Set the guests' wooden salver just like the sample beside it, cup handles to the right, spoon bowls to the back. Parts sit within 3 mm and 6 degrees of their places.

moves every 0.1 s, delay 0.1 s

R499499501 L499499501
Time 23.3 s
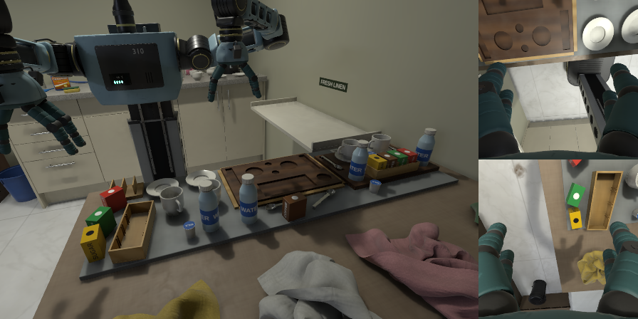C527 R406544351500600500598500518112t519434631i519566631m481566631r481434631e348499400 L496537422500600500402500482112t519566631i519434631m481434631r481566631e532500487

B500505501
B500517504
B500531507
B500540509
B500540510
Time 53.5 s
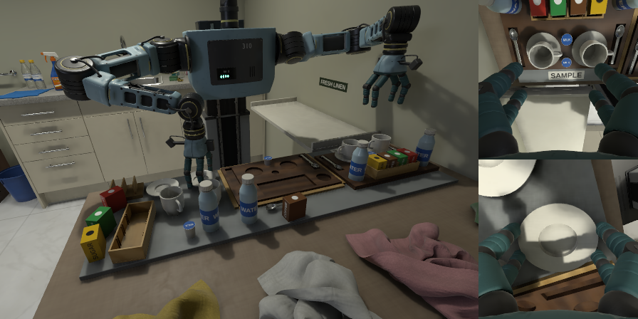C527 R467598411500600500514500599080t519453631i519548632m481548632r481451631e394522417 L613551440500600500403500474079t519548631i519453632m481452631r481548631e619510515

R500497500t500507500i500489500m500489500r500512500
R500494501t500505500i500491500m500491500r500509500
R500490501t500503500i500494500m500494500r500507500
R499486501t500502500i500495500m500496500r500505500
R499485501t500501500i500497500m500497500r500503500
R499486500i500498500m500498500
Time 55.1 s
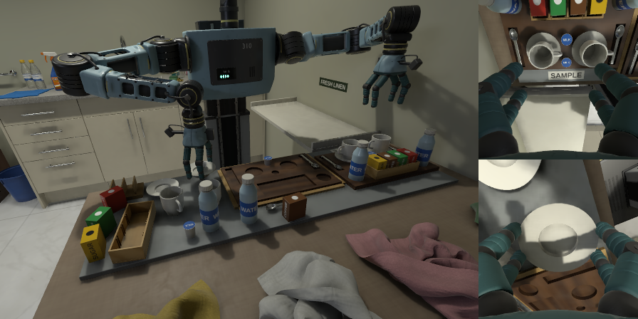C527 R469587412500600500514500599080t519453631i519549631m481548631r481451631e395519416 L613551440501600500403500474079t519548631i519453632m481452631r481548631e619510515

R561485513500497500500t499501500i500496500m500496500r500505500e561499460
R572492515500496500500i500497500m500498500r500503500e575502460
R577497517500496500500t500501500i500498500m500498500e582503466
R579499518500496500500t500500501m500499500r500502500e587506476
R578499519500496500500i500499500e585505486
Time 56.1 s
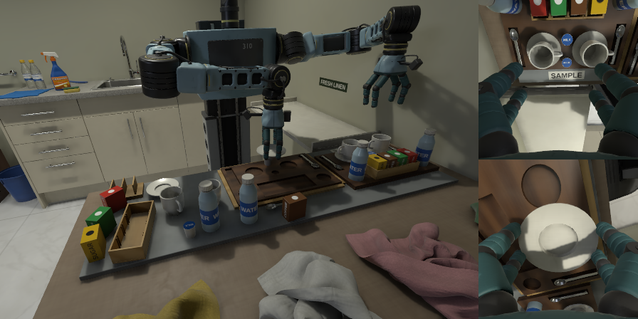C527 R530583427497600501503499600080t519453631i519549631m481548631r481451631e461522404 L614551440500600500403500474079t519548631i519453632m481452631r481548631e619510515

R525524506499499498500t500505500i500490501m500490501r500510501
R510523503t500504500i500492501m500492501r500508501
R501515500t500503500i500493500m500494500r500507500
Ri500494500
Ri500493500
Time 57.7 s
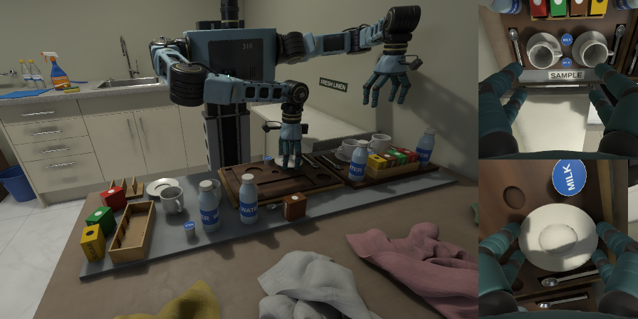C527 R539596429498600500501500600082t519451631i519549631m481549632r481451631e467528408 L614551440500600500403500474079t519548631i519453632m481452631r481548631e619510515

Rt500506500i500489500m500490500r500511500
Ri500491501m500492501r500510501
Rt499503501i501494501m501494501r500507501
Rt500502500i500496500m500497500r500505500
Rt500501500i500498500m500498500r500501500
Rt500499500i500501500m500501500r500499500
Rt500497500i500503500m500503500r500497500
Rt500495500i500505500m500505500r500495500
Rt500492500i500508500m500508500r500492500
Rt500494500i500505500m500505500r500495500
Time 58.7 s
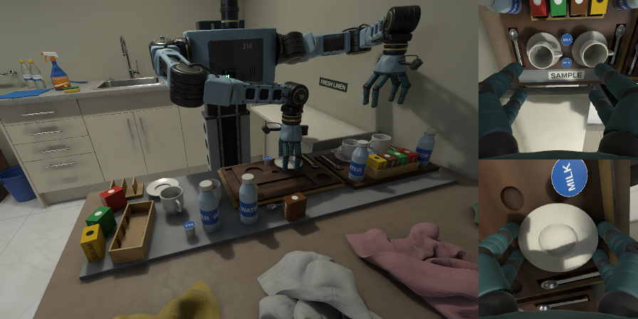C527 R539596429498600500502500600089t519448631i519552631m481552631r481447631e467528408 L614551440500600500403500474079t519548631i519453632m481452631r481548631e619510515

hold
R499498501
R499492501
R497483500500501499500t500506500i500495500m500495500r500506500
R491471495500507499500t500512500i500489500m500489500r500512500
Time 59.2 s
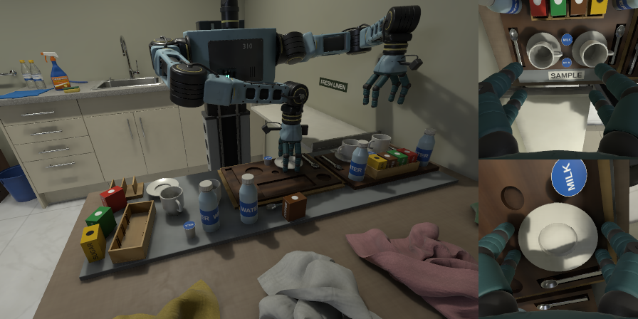C527 R539595429498600500502500600097t519443631i519556631m481556631r481444631e467527408 L614551440500600500403500474079t519548631i519453632m481452631r481548631e619510515

R482461489500514500500t500512500i500489500m500489500r500512500
R466460478500525500500t500512500i500489500m500489500r500512500
R452464469500533500500t500502500i500497500m500498500r500503500e449481485
R442473463500540500500t500506500i500491500m500492500r500509500
R438480460500544500500t500501500i500499500m500500499r500501500
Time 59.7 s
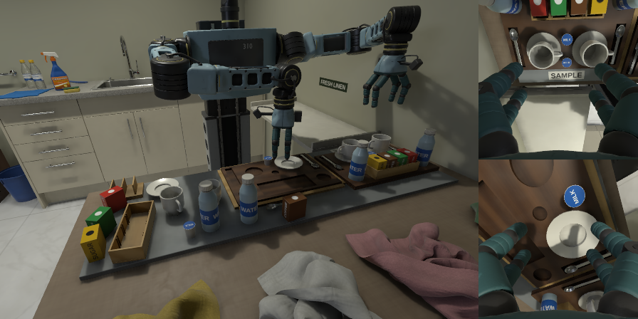C527 R527580421500600500532500595070t519458631i519544631m481544631r481457631e450520401 L614551440500600500403500474079t519548631i519453632m481452631r481548631e619510515

R438487460500546500500t500505500i500495500m500494500r500506500
R438492460500547500500t500501500i500499500m500498500r500501500
R437495459500547501500t500504500i500495500m500495500r500505500
R436498459500546501500t500499500i500499500m500500499r500499500e443496513
R436500459500543501500m500501500e446496517 Le499499499
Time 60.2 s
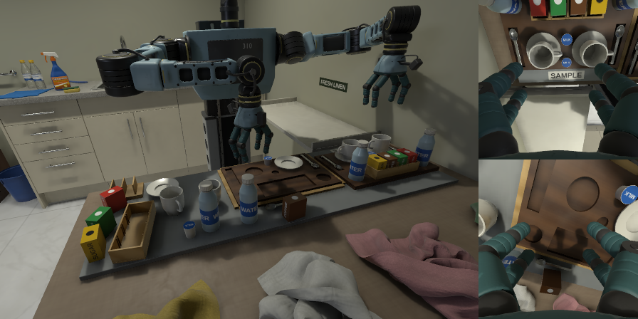C527 R502575402500600500585500553060t519462631i519538631m481538631r481463631e422518402 L614551440500600500403500474079t519548631i519453632m481452631r481548631e619510516

R438503461500538500500i500501500e452498519
R447507466500530500500m500501500e461500518
R458513473500522500500i500501500
R473516483500513501500
R486517492499507501500
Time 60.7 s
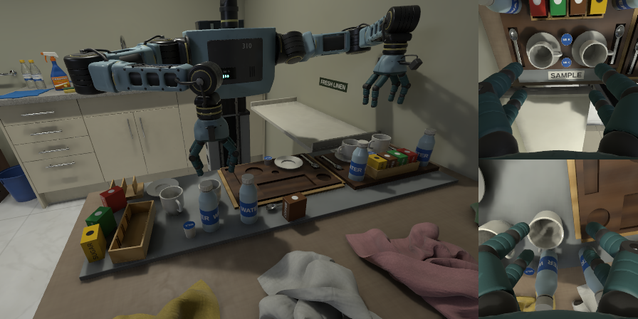C527 R480578386501600500600499508062t519461631i519539631m481540631r481461631e406518408 L613551440500600500403500474079t519548631i519453632m481452631r481548631e619510516

R495512498
hold
hold
hold
R499506501
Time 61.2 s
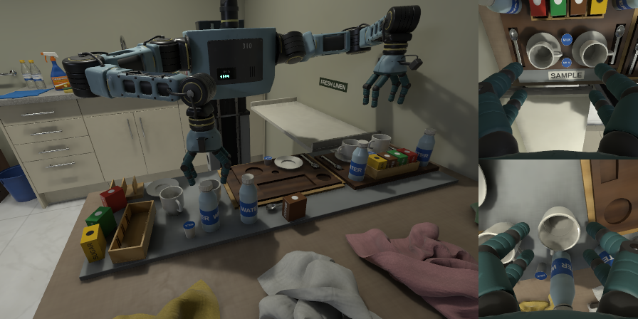C527 R478582384500600500600500504063t519461631i519539631m481540631r481461631e405519409 L613551440500600500403500474079t519548631i519453632m481452631r481548631e619510516

R499513501
R499520501
R500521501
R499519501
R499514501
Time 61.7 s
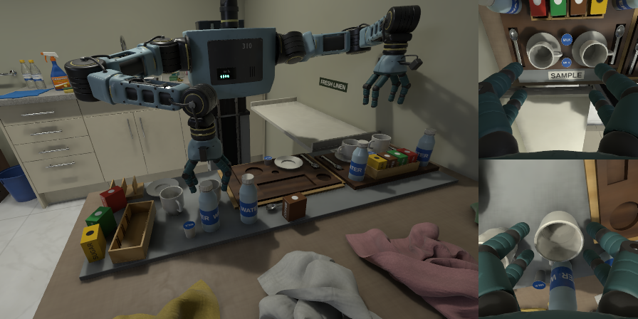C527 R478589384500600500600500504063t519461631i519539631m481540631r481461631e406522409 L613551440500600500403500474079t519548631i519453632m481452631r481548631e619510516

R499509501
hold
hold
Rt500506500i500494500m500494500r500506500
Rt500501500i500498500m500498500r500502500
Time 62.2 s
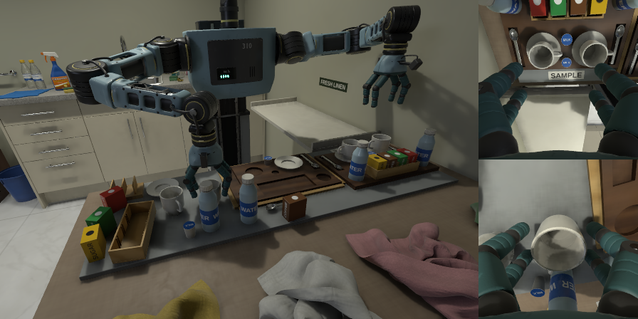C527 R478591384500600500600500504061t519462631i519538631m481539631r481461631e406523409 L613551440500600500403500474079t519548631i519453632m481452631r481548631e619510516

Rt500505499i500492499m500492499r500508499
Rt500505500i500495500m500495500r500505500
Ri500495500m500495500r500505500
Rt500505500i500495500m500495500r500505500
Rt500501500i500498500m500498500r500502500
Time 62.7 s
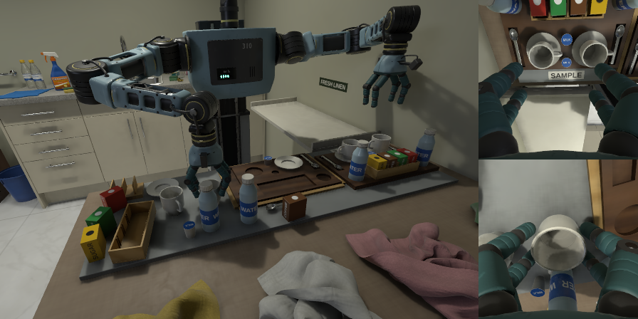C527 R478591384500600500600500504046t519469631i519531631m481531631r481469631e406523409 L613551440500600500403500474079t519548631i519453632m481452631r481548631e619510516

Rt500505499i500492499m500493499r500508499
Rt500508498i500487497m500488498r500512497
Rt500509499i500486497m500487498r500514497
R499499501t500507499
R499497501t500505499i500489498m500490498r500511498
R499494501t500504499i500491498m500492498r500509498
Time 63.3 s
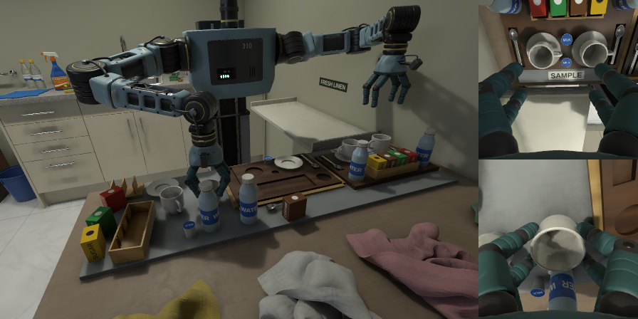C527 R478591384500600500600500504040t519472631i519528631m481528631r481472631e406523409 L613551440500600500403500474079t519548631i519453632m481452631r481548631e619510516

R499489500t500503500i500493499m500494499r500507499
R499486501i500494499m500495499r500506499
R499485501
R499486501t500503499
R500490500i500495499m500496499r500506499
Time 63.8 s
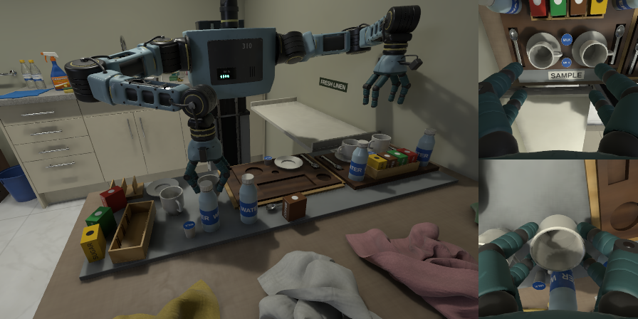C527 R478587384500600499600500504041t519471631i519528631m481528631r481471631e406522409 L613551440500600500403500474079t519548631i519453632m481452631r481548631e619510516

Rt500502499r500505499
Rr500506499
R499499501t499504500i500492499m500493499r500508499
Ri500491498m500492498r500509498
Rt500505499
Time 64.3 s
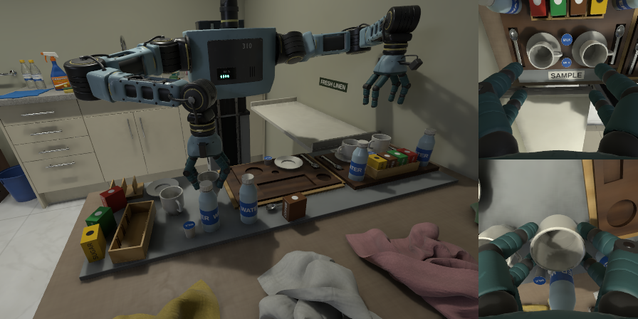C527 R478585384500600500600500504041t519471631i519528631m481528631r481471631e406521409 L613551440500600500403500474079t519548631i519453632m481452631r481548631e619510516

Rt500504499i500492498m500493499
R502495503500502500500t500503499i500494498m500495499r500507498
R508488507500504500500i500494499r500506499
R520482515500509500500e512492492
R535481524500514500500t500504500i500492499m500493499r500508499
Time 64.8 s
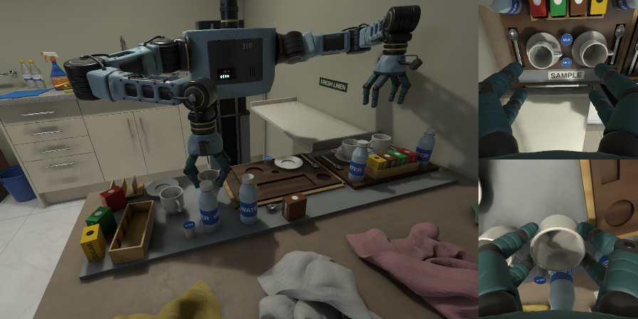C527 R480583386500600500600500501041t519471630i519528631m481528631r481471631e407520408 L613551440500600500403500474079t519548631i519453632m481452631r481548631e619510516

R549484534500521500500t500505499i500491498m500492498r500510498
R559489540500527500500
R563492543500532499500t500504499i500492498r500509498
R565495545500535499500m500493499r500508498
R565497546500537499500i500493498m500494499e565503490
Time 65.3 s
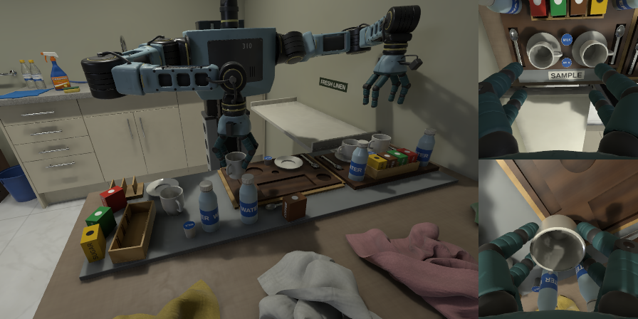C527 R502577401499600499594501465041t519471630i519528631m481528630r481471631e428521401 L614551440500600500403500474079t519548631i519453632m481452631r481548631e619510516

R565499546500537499500
R564501545500535499500m500493499
R562503543500531499500
R555507539500525499500i500491498r500509498
R545511532500519498500m500492498
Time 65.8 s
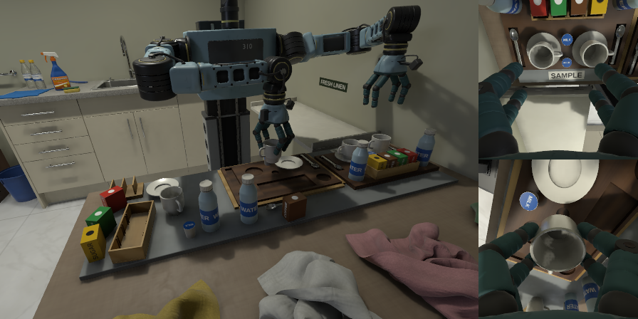C527 R529578422498600499564501423041t519471630i519528631m481528631r481472631e458523404 L614551440500600500403500474079t519548631i519453632m481452631r481548631e619510515

R531514522500512498500
R516516512500507498500
R505515505500503499500
hold
hold
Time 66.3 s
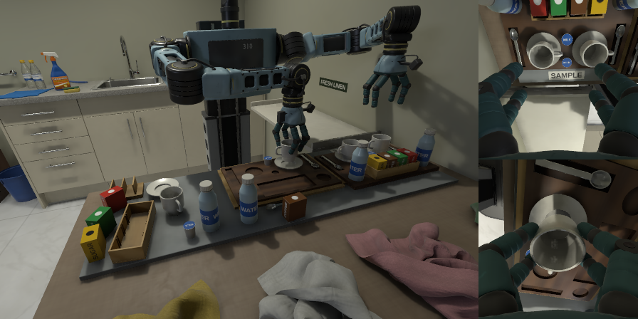C527 R539584429499600500552500415041t519471630i519528631m481528630r481472631e466527407 L613551440500600500403500474079t519548631i519453632m481452631r481548631e619510515

hold
hold
R499500501
R499501501
R498504500
R498506500500500501500
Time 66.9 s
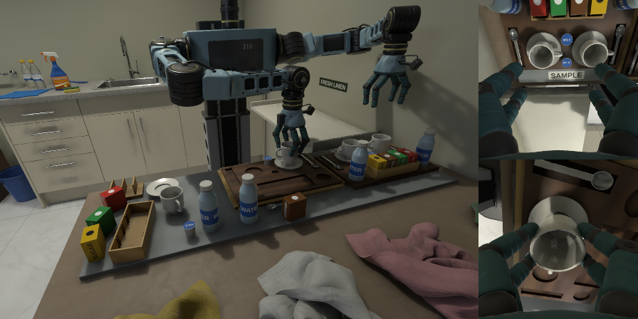C527 R539585429499600500552500415041t519471630i519528631m481528630r481472631e466527407 L614551440500600500403500474079t519548631i519453632m481452631r481548631e619510515

R498508500
R499508501t500503500i500494499m500494499r500507499
Rt500501500i500498500m500498500r500502500
Rt500499500i500501500m500501500r500499500
Rt500497500i500503500m500503500r500497500
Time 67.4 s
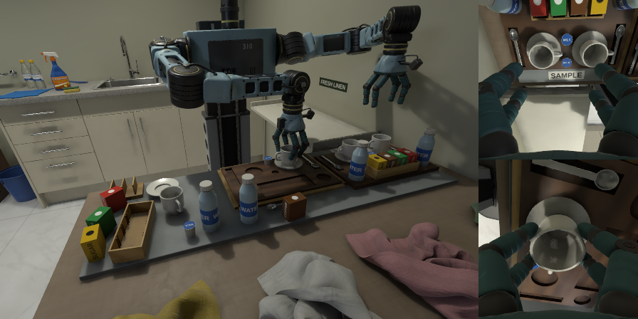C527 R539588429498600500552501415043t519470631i519529631m481529631r481470631e466528408 L614551440500600500403500474079t519548631i519453632m481452631r481548631e619510515

Rt500495500i500505500m500505500r500495500
Rt500491500i500509500m500509500r500491500
Rt500494500r500493500
Ri500505500m500505500
hold
hold
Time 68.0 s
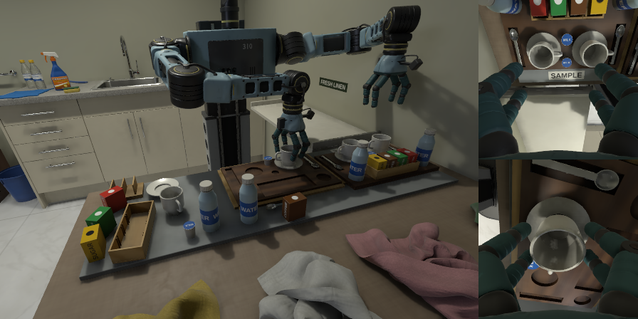C527 R539588429498600500552501415059t519463631i519538631m481538631r481462631e466528408 L614551440500600500403500474079t519548631i519453632m481452631r481548631e619510515

R499498500
R499491501
R498482500e500489498
R496467498e498482496
R491455492500499500500t500505500i500495500m500495500r500505500
R480449480
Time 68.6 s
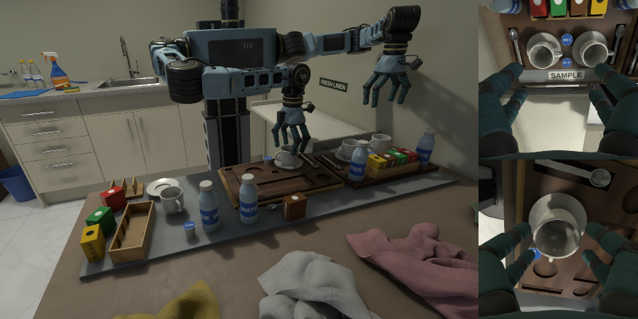C527 R538578428499600500552500415058t519463631i519537631m481537631r481463631e465523406 L614551440500600500403500474079t519548631i519453632m481452631r481548631e619510515

R467452467500498500500t500505500i500495500m500495500r500505500
R455460455t500504500i500495500m500495500r500505500
R448470448500498500500i500495500m500495500r500505500
R445479444500498500500i500497500m500497500r500503500
R444484443500498500500t500503500i500495500m500495500r500505499e447490497
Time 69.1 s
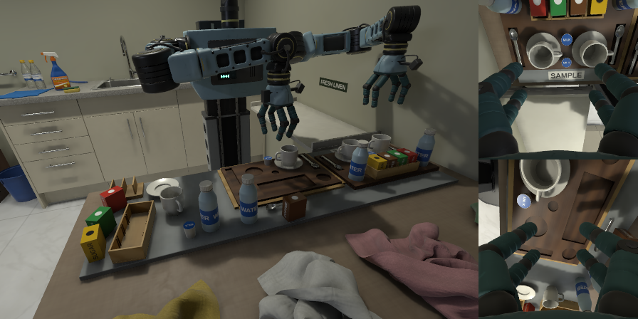C527 R522562409500600500555500416045t519470631i519530631m481530631r481470631e446517401 L613551440500600500403500474079t519548631i519453632m481452631r481548631e619510516

R444489442500498500500t500500501i500500501m500500501r500501500
R443492442500498501500i500501500m500501500
R442495441500498501500r500498500
R442497441499498501500i500501500m500501500r500499500
R443500442499498500500
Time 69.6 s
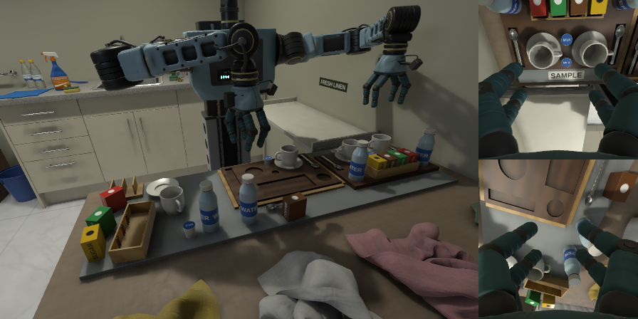C527 R499558382500600501557500418045t519469632i519530631m481530631r481470631e425515401 L613551440500600500403500474079t519548631i519453632m481452631r481548631e619510516

R446503444499498500500
R453508452e482500506
R462513462e488500504
R475517476
R486518487
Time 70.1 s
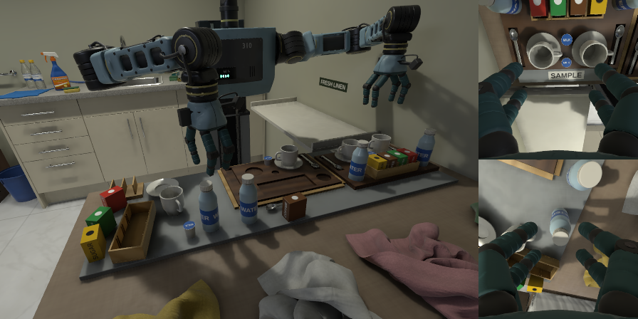C527 R481562362500600500559500419045t519469632i519530631m481530631r481470631e417515403 L613551440500600500403500474079t519548631i519453632m481452631r481548631e619510516

R494512496
hold
R499502501
hold
hold
R499508501500499500500
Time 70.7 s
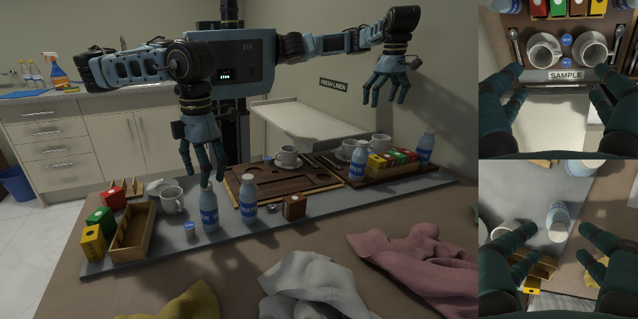C527 R480566361500600500559500419045t519469632i519530631m481530631r481470631e417517404 L613551440500600500403500474079t519548631i519453632m481452631r481548631e619510516

R498518501
R498527501
R498531501
R499531501
R499529501
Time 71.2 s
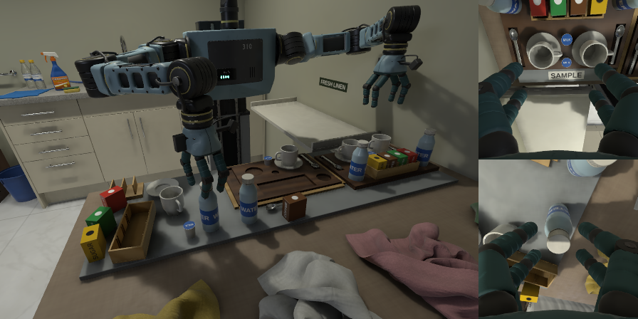C527 R480575361500600500559500420045t519469632i519530631m481530631r481470631e417521404 L613551440500600500403500474079t519548631i519453632m481452631r481548631e619510516

R499523501
R499517501
R499510501
hold
hold
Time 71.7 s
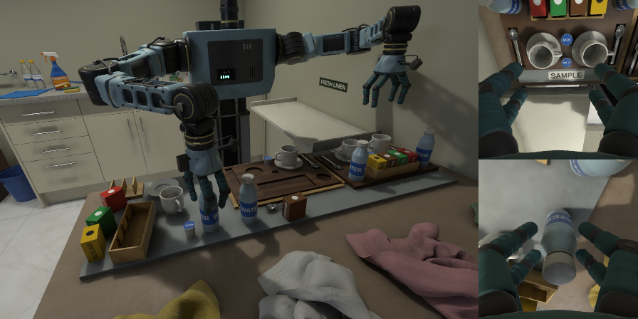C527 R480583361500600500559500419045t519469632i519530631m481530631r481470631e417524404 L613551440500600500403500474079t519548631i519453632m481452631r481548631e619510516

Rt500507499i500494500m500494500r500506500
Rt500502500i500498500m500498500r500502500
Rt500506499i500492499m500492499r500507499
Rt500505500i500495500m500495500r500505500
Ri500495500m500495500
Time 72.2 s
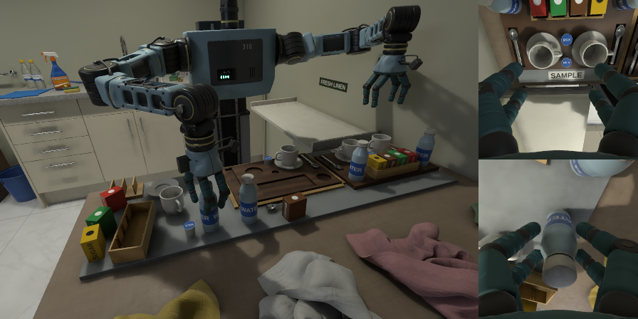C527 R480584361500600500559500420035t519475631i519525631m481525631r481475631e417524404 L613551440500600500403500474079t519548631i519453632m481452631r481548631e619510516

Rt500505500i500495500m500496500r500504500
Rt500504500i500495500m500496500r500504500
Rt500503499i500495499m500496499r500504499
Rt500505498i500492497m500493498r500507498
hold
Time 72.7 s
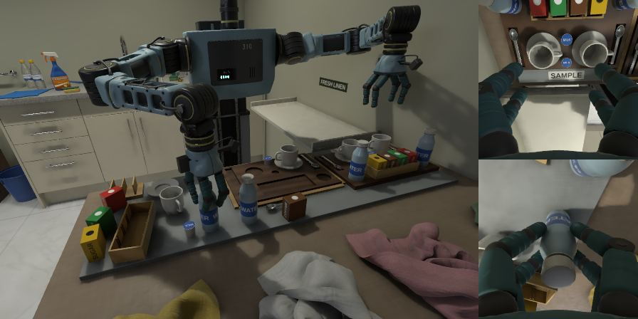C527 R480584361500600500559500419024t519480631i519520631m481520631r481480630e417524404 L613551440500600500403500474079t519548631i519453632m481452631r481548631e619510516

R499499501t500505499i500492498m500492498r500507498
R499496501m500493498
R499493501
R500489501
R500486501
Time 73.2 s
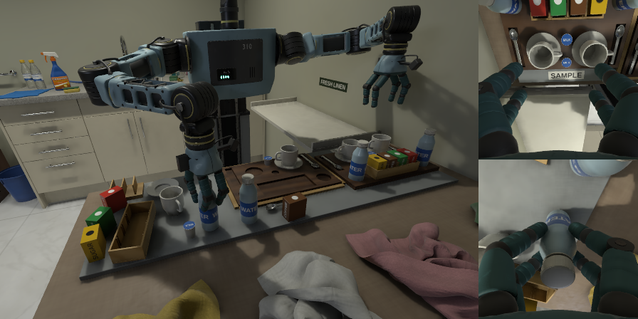C527 R480582361500600500559500420022t519481631i519519631m481519630r481481630e417523404 L613551440500600500403500474079t519548631i519453632m481452631r481548631e619510516

R499485501
R499485501
Rt499505498i500492497m500493498r500508498
R499494501t499506498i500491497m500492498r500509498
Rt500507498i500489496m500490497r500510497
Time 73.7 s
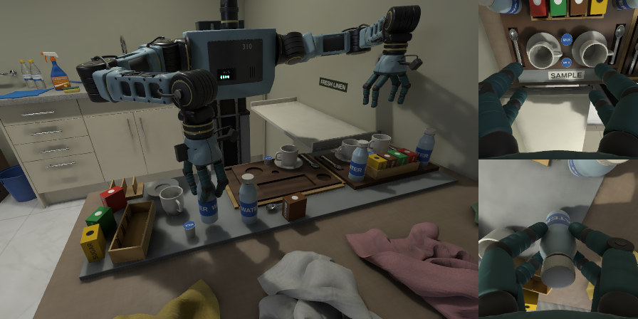C527 R480577361500600500559500419022t519481630i519519631m481519630r481481630e416522404 L613551440500600500403500474079t519548631i519453632m481452631r481548631e619510516

hold
Rt500506498
R500497501i500490497
R501489502
R503479505
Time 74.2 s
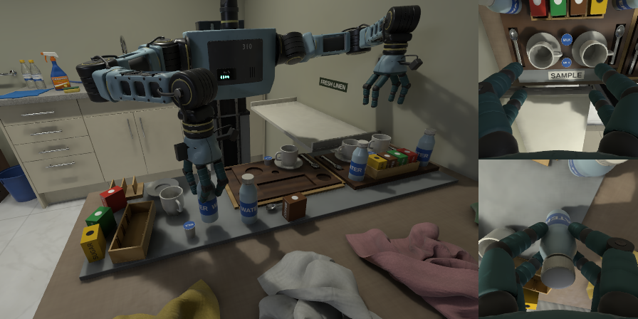C527 R480576361500600500559500419021t519482630i519519631m481518630r481481630e416521404 L613551440500600500403500474079t519548631i519453632m481452631r481548631e619510516

R511471515e503488498
R521468526500501500500e508487496
R533474539e512490495
R542485549500501501500e520496493
R545499553e522500493
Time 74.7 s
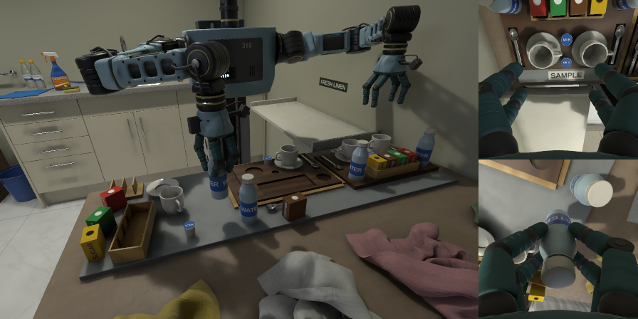C527 R490565373500600499559500419021t519482630i519519631m481518630r481481630e420517403 L613551440500600500403500474079t519548631i519453632m481452631r481548631e619510516

R542512550500501501500e526505493
R532525539
R521532526
R510531514
R503524507
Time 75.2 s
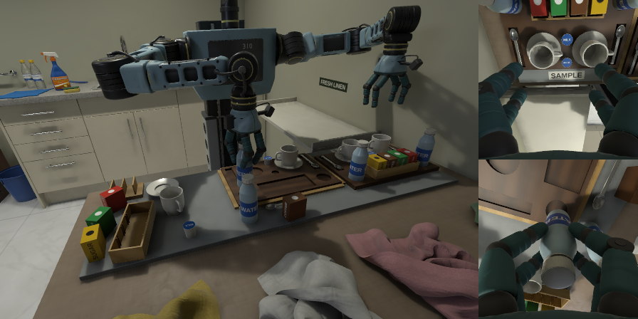C527 R503575389498600499558500418021t519482630i519519631m481518630r481481630e428521401 L614551440500600500403500474079t519548631i519453632m481452631r481548631e619510516

R500514503
hold
hold
hold
R498499501
R497501501499500499500
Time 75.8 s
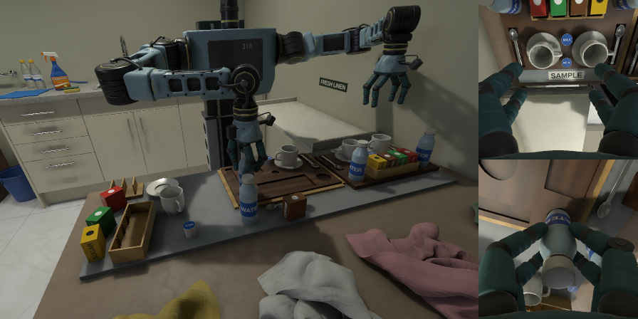C527 R503579389498600499558500418021t519482630i519519631m481518630r481481630e428523402 L614551440500600500403500474079t519548631i519453632m481452631r481548631e619510516

R497503501
R498506501
R499507501
R499508500
hold
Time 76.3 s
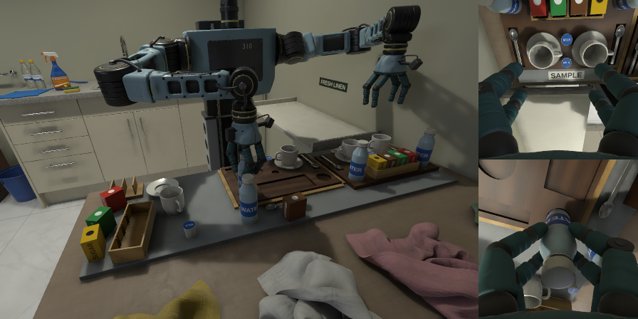C527 R503581389499600499558499418021t519482630i519519631m481518630r481481630e427524402 L613551440500600500403500474079t519548631i519453632m481452631r481548631e619510516

hold
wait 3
R499500501t500504499i500492498m500493498r500508498
Rt500501499i500497499m500498499r500503499
Rt500499500i500501500m500501500r500499500
Rt500497500i500503500m500503500r500497500
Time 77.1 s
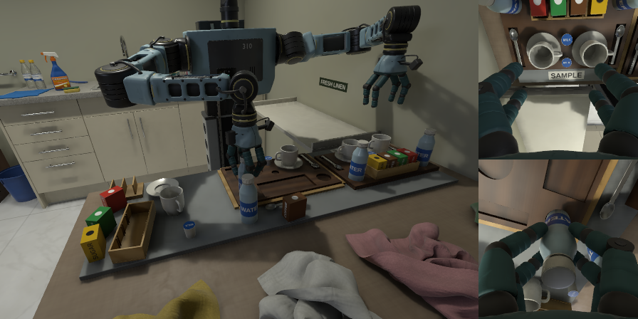C527 R503582389499600499558499418023t519481630i519520631m481520631r481481631e427525402 L614551440500600500403500474079t519548631i519453632m481452631r481548631e619510516

Rt500495500i500505500m500505500r500495500
Rt500491500i500509500m500509500r500491500
hold
Ri500504500m500505500r500495500
R499498501
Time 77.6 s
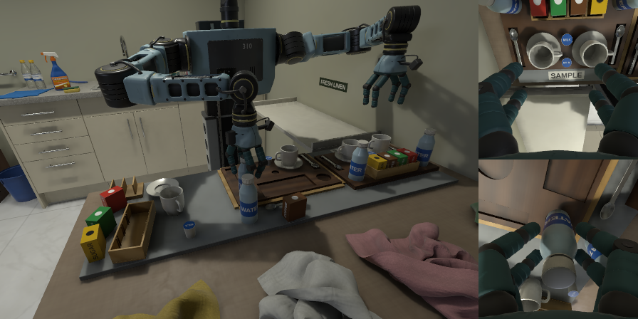C527 R503582389499600499558499418041t519472630i519528631m481528631r481472631e427525402 L614551440500600500403500474079t519548631i519453632m481452631r481548631e619510516

R499491501
R499481501
R499468501
R498458500
R495457497
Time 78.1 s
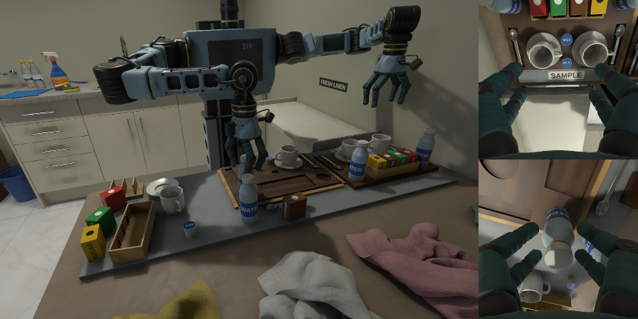C527 R503573389499600498558499418042t519471630i519528631m481529631r481471631e427521401 L614551440500600500403500474079t519548631i519453632m481452631r481548631e619510516

R489463491500499500500i500499500m500499500
R476476478500497500500t499503500i500494499m500494499r500506499
R463487466501494500500t499499500i500499500m500500501r500500501e479491505
R452496455501492500500t500503500i500495499m500495499r500505499e473495508
R445503449501490500500t500500501i500503501m500502501r500498501e473496509
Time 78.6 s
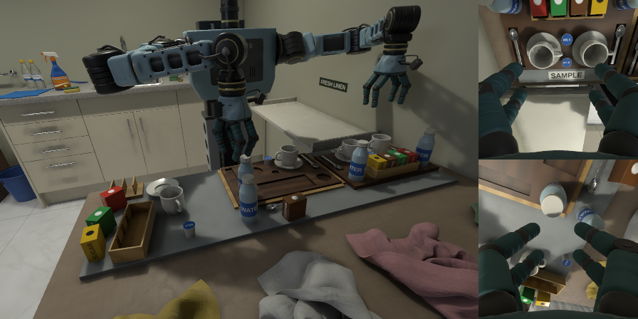C527 R492563378500600499562500422038t518472630i519526631m481527631r481473631e420517403 L614551440500600500403500474079t519548631i519453632m481452631r481548631e619510516

R443512447500489500500
R444520447500488500500
R449532452499488500500
R456543459499489500500m500501500
R468549471499491501500
